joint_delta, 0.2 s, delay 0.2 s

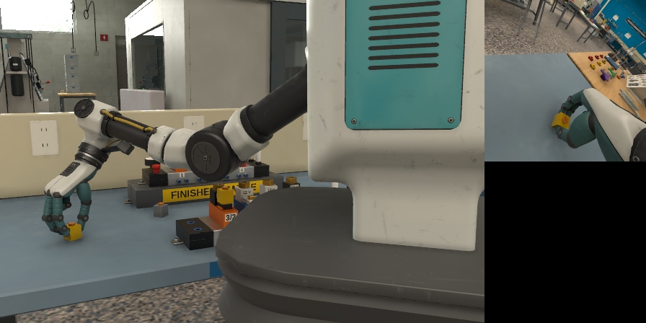R joints 51 14 56 45 -93 -67, 610 -261 27, 0 0 -100, 42 91 0, 20, tips 14 28 124, 25 63 125, 7 64 125, -9 41 58, -21 40 52. Torso joints 354. Base. Camera 17 493 323, 28 -95 -17, -96 -28 0

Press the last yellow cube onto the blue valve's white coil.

R417527750547401642485t503525491i497487495m499490495r499501499l500500500 B500500500
